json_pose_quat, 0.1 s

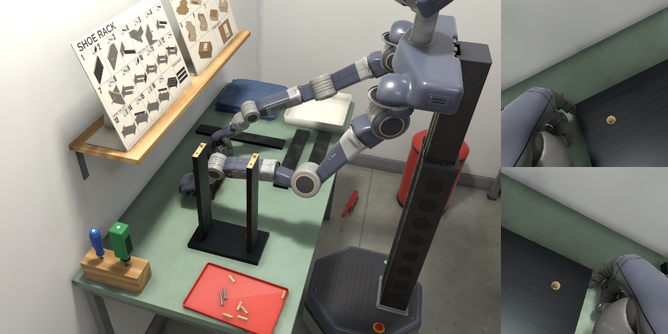R 690 -21 14, 0 23 -97, 100 -3 -1, 56, tips 9 -2 124, 13 94 125, 6 43 75, -10 40 66, -21 39 60. L 687 221 15, 1 -23 -97, -100 -4 0, 72, tips 7 12 121, 11 -106 122, 6 -44 75, -10 -40 65, -21 -39 60. Base. Camera 118 1312 1093, 24 -75 -62, -95 -31 0
{"right": {"position": [0.690, -0.021, 0.014], "rotation": [0.083, -0.714, -0.691, -0.081], "gripper": 0.056, "thumb": [0.009, -0.002, 0.124], "index": [0.013, 0.094, 0.125], "middle": [0.006, 0.043, 0.075], "ring": [-0.010, 0.040, 0.066], "little": [-0.021, 0.039, 0.060]}, "left": {"position": [0.687, 0.221, 0.015], "rotation": [0.081, 0.716, -0.688, 0.086], "gripper": 0.072, "thumb": [0.007, 0.012, 0.121], "index": [0.011, -0.106, 0.122], "middle": [0.006, -0.044, 0.075], "ring": [-0.010, -0.040, 0.065], "little": [-0.021, -0.039, 0.060]}, "base": [0.000, 0.000, 0.000]}

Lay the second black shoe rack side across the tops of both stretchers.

{"right": {"position": [0.689, -0.009, 0.013], "rotation": [0.087, -0.714, -0.689, -0.087], "gripper": 0.041, "thumb": [0.031, 0.003, 0.124], "index": [0.018, 0.093, 0.126], "little": [-0.021, 0.039, 0.059]}, "left": {"position": [0.687, 0.211, 0.015], "rotation": [0.087, 0.715, -0.689, 0.087], "gripper": 0.054, "thumb": [0.024, 0.003, 0.123], "index": [0.020, -0.091, 0.126], "middle": [0.006, -0.044, 0.074], "ring": [-0.010, -0.040, 0.066], "little": [-0.021, -0.039, 0.059]}}
